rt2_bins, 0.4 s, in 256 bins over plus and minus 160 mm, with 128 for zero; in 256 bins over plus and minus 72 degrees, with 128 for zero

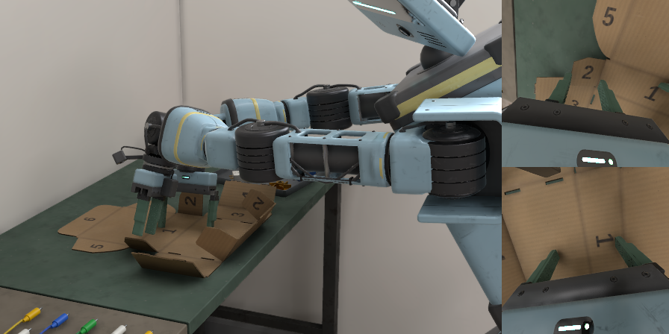R 668 -25 17, -1 31 -95, 100 3 0, 105. L 695 113 58, 12 32 -94, 3 -95 -32, 50. Base. Camera -56 1475 680, 34 -89 -30, -94 -35 -1

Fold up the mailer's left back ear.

0 128 128 128 128 128 128 12 127 153 121 102 122 125 116 128 128 128
